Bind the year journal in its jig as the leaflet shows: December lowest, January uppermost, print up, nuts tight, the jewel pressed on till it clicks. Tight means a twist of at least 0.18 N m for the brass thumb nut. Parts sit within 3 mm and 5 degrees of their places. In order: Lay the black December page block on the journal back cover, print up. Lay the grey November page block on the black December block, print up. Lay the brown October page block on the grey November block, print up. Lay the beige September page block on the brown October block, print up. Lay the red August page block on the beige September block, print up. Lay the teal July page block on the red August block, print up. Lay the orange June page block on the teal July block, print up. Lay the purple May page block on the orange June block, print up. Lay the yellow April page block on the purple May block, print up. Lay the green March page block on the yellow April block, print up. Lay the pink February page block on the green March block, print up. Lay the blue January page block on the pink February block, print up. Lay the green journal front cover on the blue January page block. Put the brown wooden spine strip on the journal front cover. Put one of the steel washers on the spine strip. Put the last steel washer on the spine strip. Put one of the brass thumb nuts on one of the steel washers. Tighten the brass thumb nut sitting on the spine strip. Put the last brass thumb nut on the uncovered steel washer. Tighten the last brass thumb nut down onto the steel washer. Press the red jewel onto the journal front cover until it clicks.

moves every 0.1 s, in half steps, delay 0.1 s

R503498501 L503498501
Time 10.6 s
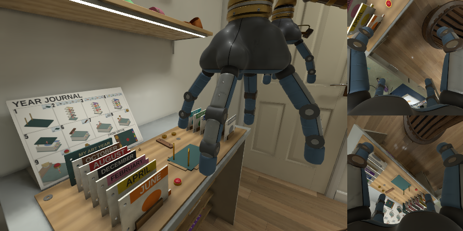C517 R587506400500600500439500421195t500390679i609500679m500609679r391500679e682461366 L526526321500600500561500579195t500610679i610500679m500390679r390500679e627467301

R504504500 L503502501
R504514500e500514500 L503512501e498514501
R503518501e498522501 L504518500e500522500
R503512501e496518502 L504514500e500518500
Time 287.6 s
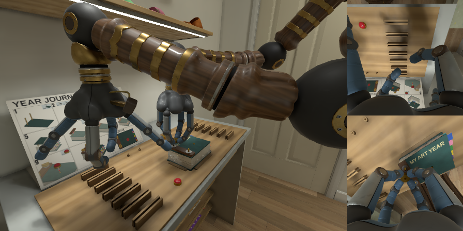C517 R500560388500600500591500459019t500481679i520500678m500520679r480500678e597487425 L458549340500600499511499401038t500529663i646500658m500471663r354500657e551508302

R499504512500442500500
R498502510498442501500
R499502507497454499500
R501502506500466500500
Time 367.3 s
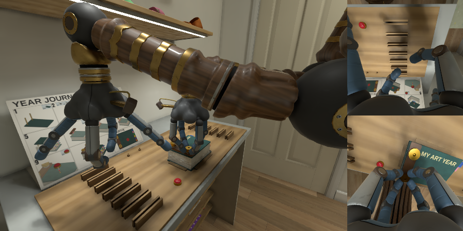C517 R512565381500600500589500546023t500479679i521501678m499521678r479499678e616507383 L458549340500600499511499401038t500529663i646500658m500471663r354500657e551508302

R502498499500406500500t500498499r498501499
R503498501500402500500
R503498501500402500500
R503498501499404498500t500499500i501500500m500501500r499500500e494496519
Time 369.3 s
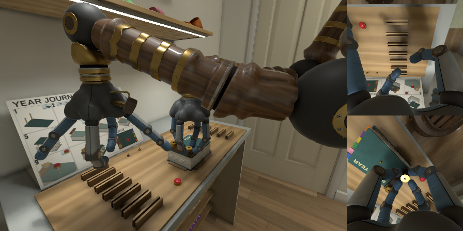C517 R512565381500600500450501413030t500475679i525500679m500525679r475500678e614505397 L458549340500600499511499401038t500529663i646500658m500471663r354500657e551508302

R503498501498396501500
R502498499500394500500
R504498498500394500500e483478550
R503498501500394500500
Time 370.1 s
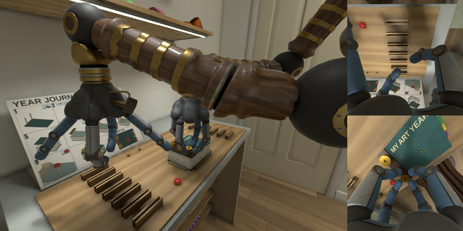C517 R512565381500600501583500445030t500475679i525500679m500525679r475500678e610497416 L458549340500600499511499401038t500529663i646500658m500471663r354500657e551508302

hold
Rt500502500i498500500m500498500r501500500
R502498499500504500500t500505500i495500500m500495500r504500501
Rt500505500m500495500
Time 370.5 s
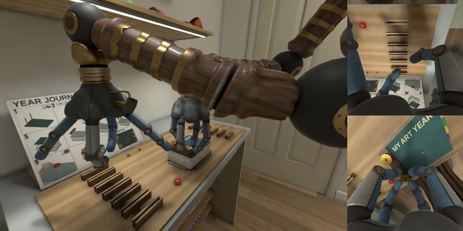C517 R512565381500600500584500446028t500476679i524500679m500524679r476500678e610497417 L458549340500600499511499401038t500529663i646500658m500471663r354500657e551508302

R503500501500502500500t500505500i495500500m500495500r505500500
R503500501500502500500t500500499i500500499m500499500r506500500
R503500501500504500500t500503498i496500498m500496498r504500498
R504500500500506500500t500508496i489500495m500489494r510500494
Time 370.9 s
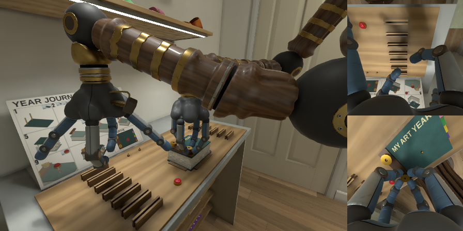C517 R512565381501600500583499444023t500479679i522500679m500521680r480500680e610497417 L458549340500600499511499401038t500529663i646500658m500471663r354500657e551508302

R503500501500510500500t500513494i483500491m500483490r516499490
R503498501500524500500t500510495i487500493m500487493r513500493
R502498499501544502500
R502498499501572502500m501486493r513500493
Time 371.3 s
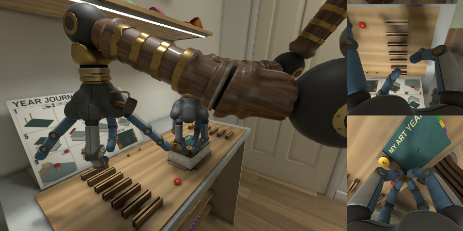C517 R512565381501600500574499433020t500481679i520500678m500520679r480500679e610498415 L458549340500600499511499401038t500529663i646500658m500471663r354500657e551508302

R504498498500596500500t500510495i485499493m501484492r515500492
R504498498500606500500t500512494i484499491m501483491r517500491
R502498499502606499500i483499490m501482490r517500490
R502498499502606499500
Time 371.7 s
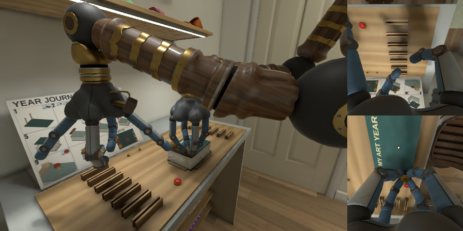C517 R512565381500600499511499401019t500481679i520500678m500519679r481500679e613502405 L458549340500600499511499401038t500529663i646500658m500471663r354500657e551508302

R502498499503604501500i483499491
R502498499501602502500
R503498501501602502500
R503498501500600500500
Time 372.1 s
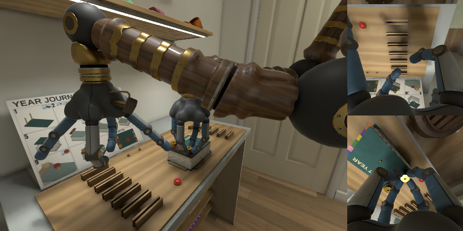C517 R512565381500600500437500422019t500480679i520500678m500519679r481500678e615505397 L458549340500600499511499401038t500529663i646500658m500471663r354500657e551508302

R502498499500600500500
R504498498500600500500
R504498498500600500500e498502492
R502498499502588499500
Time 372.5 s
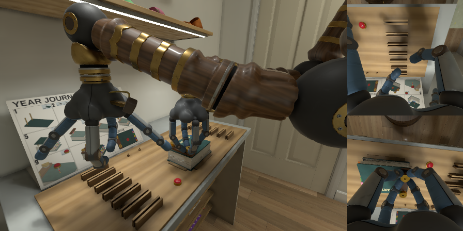C517 R512565381500600499401500488019t500480679i519500678m500519679r481500678e615506392 L458549340500600499511499401038t500529663i646500658m500471663r354500657e551508302

R503498501501550502500
hold
R504498498500502500500
hold
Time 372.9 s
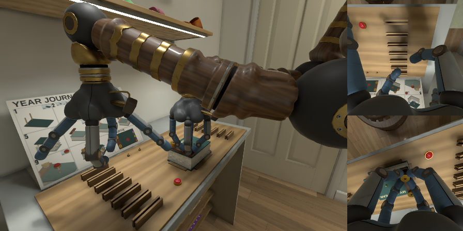C517 R512565381500600500402500519019t500480679i520499679m501519679r481501678e616506391 L458549340500600499511499401038t500529663i646500658m500471663r354500657e551508302

R502498499
R502498499500504500500
R504498498500516500500
R502498499501526502500
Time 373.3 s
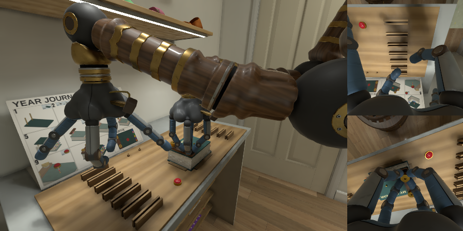C517 R512565381501600500402501522019t500480679i520499679m501519679r481501678e615506391 L458549340500600499511499401038t500529663i646500658m500471663r354500657e551508302

R502498499501532502500
R502498499500530500500t500513493i483501491m499483491r517498491
hold
hold
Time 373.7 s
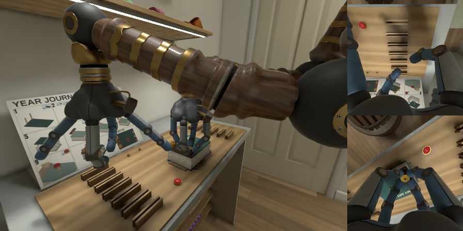C517 R512565381501600500409501542019t500480679i520499679m501519679r481501679e615506390 L458549340500600499511499401038t500529663i646500658m500471663r354500657e551508302

R503498501500514500500
R503498501501528502500
R502498499501534502500
R502498499500530500500
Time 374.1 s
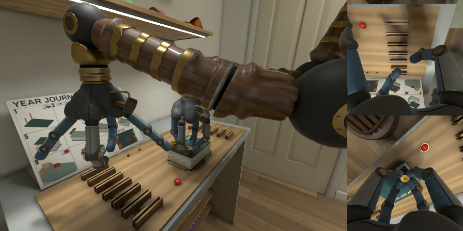C517 R512565381500600500415500553019t500480679i520499679m501520679r481501679e615506390 L458549340500600499511499401038t500529663i646500658m500471663r354500657e551508302

R502498499500518500500
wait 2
Rt500510495i487502493m498487493r513498493
Rt500503498i495501498m499495498r504499498
Rt500499500i501500500m500501500r499500500
Rt500499500i501500500m500501500r499500500
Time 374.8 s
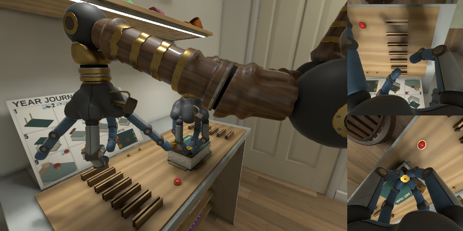C517 R512565381500600500422500562020t500480679i520499679m501520679r480501679e615506389 L458549340500600499511499401038t500529663i646500658m500471663r354500657e551508302

Rt500499500i502500500m500502500r499500500
R503498501t500498499i502500499m500502499r498500499
Rt500495499i505500499m500505499r495500499
Rt500493500i507500500m500506500r493499500
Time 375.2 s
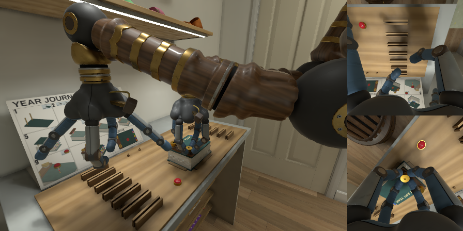C517 R512565381500600500422500563025t500478679i522499679m501522679r477501679e615506389 L458549340500600499511499401038t500529663i646500658m500471663r354500657e551508302

Rt500495500r495499500
hold
Ri501501500
hold
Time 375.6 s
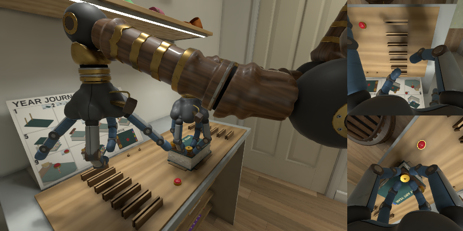C517 R512565381500600500422500563037t500471679i529500679m501528679r472500678e615506389 L458549340500600499511499401038t500529663i646500658m500471663r354500657e551508302

R503496501
R503490501
R502482499
R502464499
R504450500
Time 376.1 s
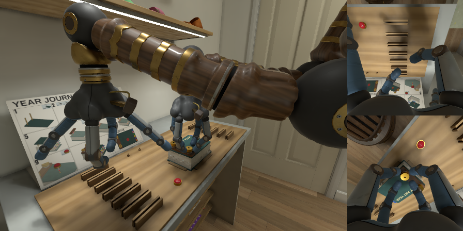C517 R512562380500600500422500563037t500471679i529500679m501528679r472500678e615506389 L458549340500600499511499401038t500529663i646500658m500471663r354500657e551508302

R503462501
hold
hold
hold
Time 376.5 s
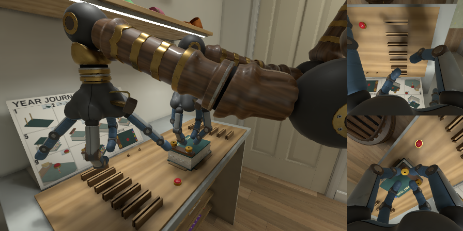C517 R512556381500600500422500563037t500471679i529500679m501528679r472500678e614506390 L458549340500600499511499401038t500529663i646500658m500471663r354500657e551508302

R517496523500496500500 L520502508501512502500
R530494547500488500500 L538506516501528502500
R539494565500484500500 L561508524500544500500
R543492577500480500500 L575512535500556500500
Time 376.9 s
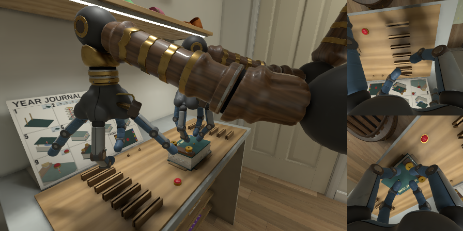C517 R516555387500600500418500558037t500471679i529500679m501528679r472500678e617507390 L463550342500600500497500400038t500529663i646500658m500471663r354500657e553509300

R548492585500478500500 L584516539500562500500
R551492591500478500500 L587520540501566497500
R552492593502476499500 L586524538501566497500
R553492594502476499500 L586528538502566499500
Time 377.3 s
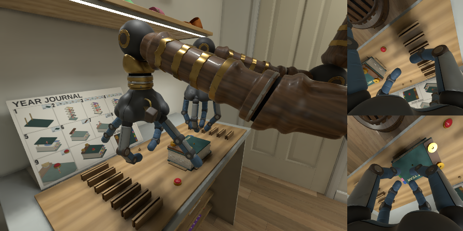C517 R526554406499600499410500544037t500471679i529500679m501528679r472500678e625509389 L481555351500600499451500413038t500529663i646500658m500471663r354500657e561511291

R551492595502476499500 L582530535500562500500
R552492593502476499500 L574530533500556500500
R552492593501478497500 L556524524501542497500
R552492593501478497500 L536516512501526497500
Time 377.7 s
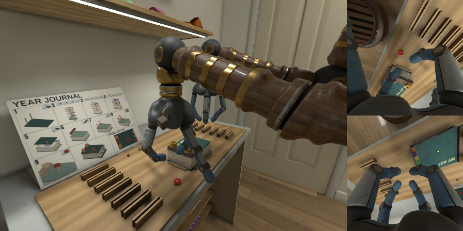C517 R537552427499600499403500526037t500471679i529500679m501528679r472500678e630510389 L498561358500600499417499444038t500529663i646500658m500471663r354500657e567512284

R550490593502476499500 L517508507502512499500
R550490593502476499500 L508502502502504499500
R551490591502476499500
R550492589502478499500e507494535 L502498499500500500500
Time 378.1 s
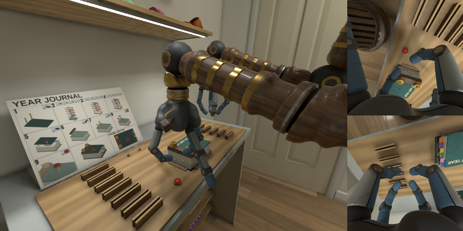C517 R548550448500600499400500508037t500471679i529500679m501528679r472500678e632509392 L502563360500600500413500451038t500529663i646500658m500471663r354500657e568512282

R546492582502480499500 L501500497
R542492575502482499500
R534494559502484499500
R526494545502488499500
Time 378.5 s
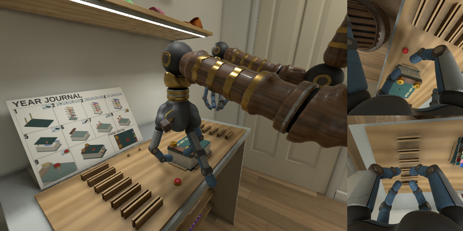C517 R558549466500600499400500493037t500471679i529500679m501528679r472500678e633508399 L502563360500600500413500451038t500529663i646500658m500471663r354500657e568512282

R515496524
R506498506500498500500
hold
hold
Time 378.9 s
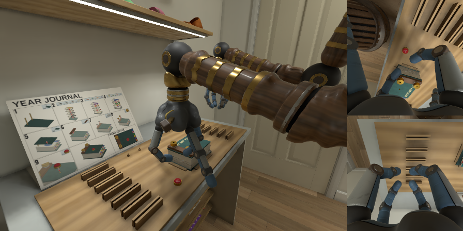C517 R561549471500600499401500488037t500471679i529500679m501528679r472500678e633508402 L502563360500600500413500451038t500529663i646500658m500471663r354500657e568512282

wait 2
R500498496
hold
R498498496
hold
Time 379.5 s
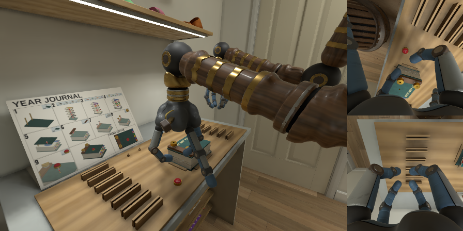C517 R560549470500600500401500488037t500471679i529500679m501528679r472500678e633508402 L502563360500600500413500451038t500529663i646500658m500471663r354500657e568512282

R501498497
hold
L502508499
L501528497
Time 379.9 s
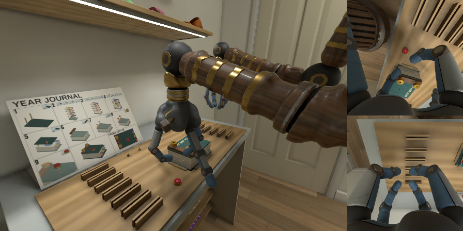C517 R560549470500600500401500488037t500471679i529500679m501528679r472500678e633508402 L502563360500600500413500451038t500529663i646500658m500471663r354500657e568512282

L501550497
L501564497
L501566497503500501500
L501556497
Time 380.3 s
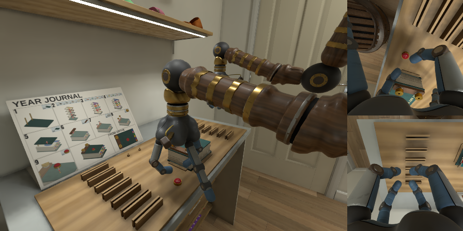C517 R560549470500600500401500488037t500471679i529500679m501528679r472500678e633508402 L502575360501600499413500451038t500529663i646500658m500471663r354500657e568512281

L501542497
L501528497
L501518497
L502510499
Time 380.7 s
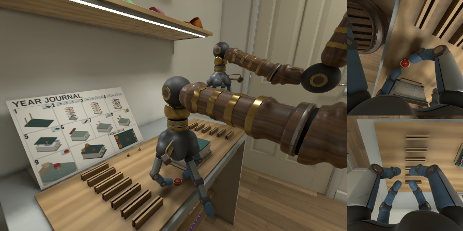C517 R560549470500600500401500488037t500471679i529500679m501528679r472500678e633508402 L502584360500600500413500451038t500529663i646500658m500471663r354500657e569512280

L502504499
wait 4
L499500498
hold
hold
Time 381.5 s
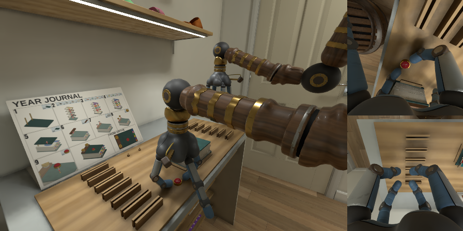C517 R560549470500600500401500488037t500471679i529500679m501528679r472500678e633508402 L501585360500600500413500451038t500529663i646500658m500471663r354500657e569512280

hold
Lt500495500m500505500
hold
Lt500495500m500505500
Lt500495500m500505500
Lt500495500m500505500
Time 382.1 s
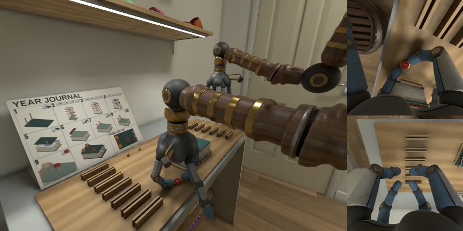C517 R560549470500600500401500488037t500471679i529500679m501528679r472500678e633508402 L501585360500600500413500451028t500524663i646500658m500476663r354500657e569512280

Lt500495500m500505500
Lt500495500m500505500
Lt500499499m500502498
Lt500498497i497500503m500505495r503500503
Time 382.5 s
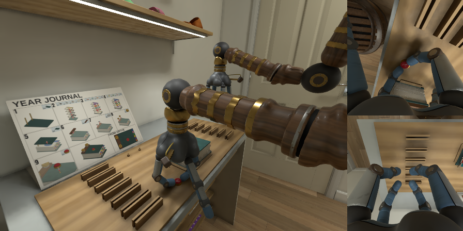C517 R560549470500600500401500488037t500471679i529500679m501528679r472500678e633508402 L501585360500600500413500451019t500519664i646500658m500480664r354500657e569512280

Li495500505r505500504
L501500497t500496498i494500505m500506497r507500506
Li495500504r508500506
Lt500495498i497500503m499507497r507500505
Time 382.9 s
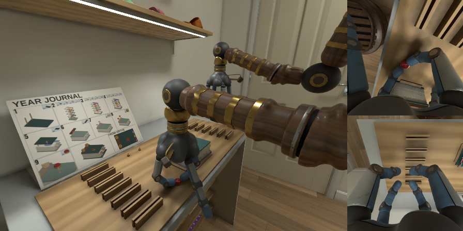C517 R560549470500600500401500488037t500471679i529500679m501528679r472500678e633508402 L501585360500600500413500451019t500519662i640500663m501481662r359500661e569512280

Lt500495497i498500501m499508496r508500506
Lt500494496i498500501m499509495r508500505
L501496497i495500503m499509494r508500505
L501490497t500493495i492500505m499510493r508500505
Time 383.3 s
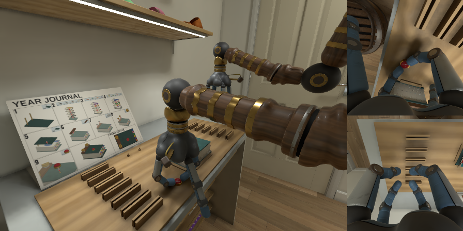C517 R560549470500600500401500488037t500471679i529500679m501528679r472500678e633508402 L501585360500600500413500451018t500519663i635500667m500481663r368500668e569512280

L502482499i492500505m499511493r508500505
L502474499i492500505r509500505
L502466499i492500505r508500504
L501458497
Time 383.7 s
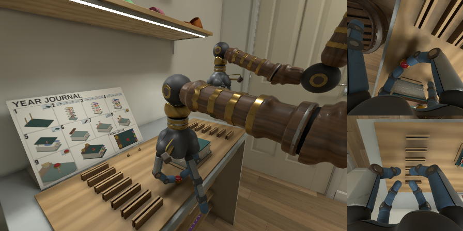C517 R560549470500600500401500488037t500471679i529500679m501528679r472500678e633508402 L502581360500600501413500451018t500518663i626500672m501481663r378500674e569512280

L500444500
L501424502
L506416515500488500500
L514424538498468501500
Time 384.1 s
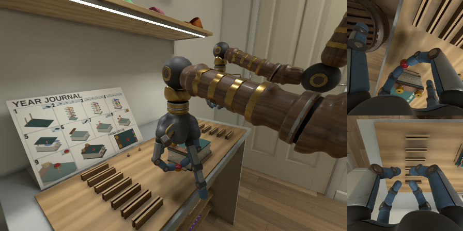C517 R560549470500600500401500488037t500471679i529500679m501528679r472500678e633508402 L502569360500600501413500451018t500518663i620500676m501481663r383500676e569512280

L520448559497452499500
L525474573499444498500
L526496574499440498500r502500501
L528506573499438498500
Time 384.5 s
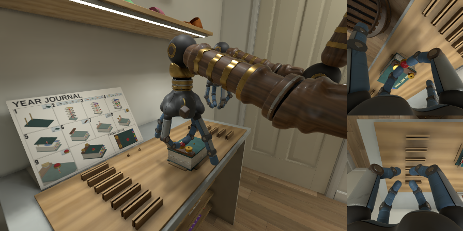C517 R560549470500600500401500488037t500471679i529500679m501528679r472500678e633508402 L505557372500600500433500426017t500518663i620500676m501481663r383500676e565511290

L528512573500438500500
L528518573500440500500
L527524572502442499500e499490553
L523528565503446501500
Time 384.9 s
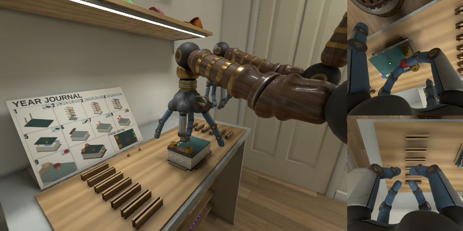C517 R560549470500600500401500488037t500471679i529500679m501528679r472500678e633508402 L511560389500600499474499403017t500518663i620500676m501481663r385500677e563510301

L521526552503456501500
L513518534503470501500
L507510517503484501500
L503504505502492499500
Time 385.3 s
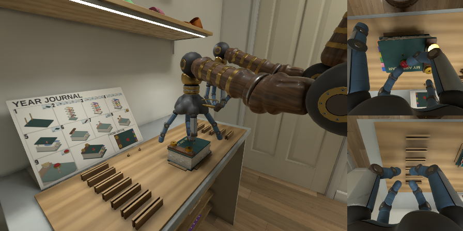C517 R560549470500600500401500488037t500471679i529500679m501528679r472500678e633508402 L516566401500600499508499400017t500518663i620500676m501481663r385500677e563508309

hold
L501500497
hold
hold
